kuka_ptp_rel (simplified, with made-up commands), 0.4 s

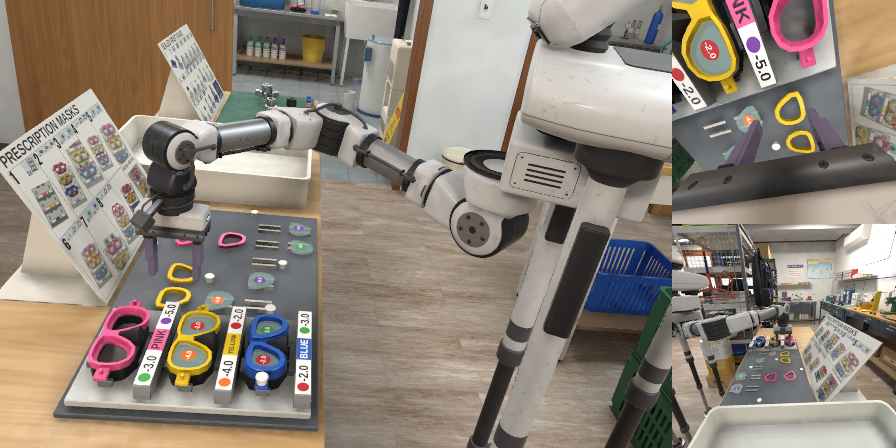R joints 24 99 -85 95 -80 94 -35, 723 217 85, -1 0 -100, 96 28 -1, 64. Torso joints 594. Base. Camera 252 901 619, 25 -85 -46, -94 -33 11

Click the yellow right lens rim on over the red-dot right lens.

PTP_REL {A1 0.86, A2 -2.47, A3 -2.77, A4 0.60, A5 -2.70, A6 -2.61, A7 -0.76}
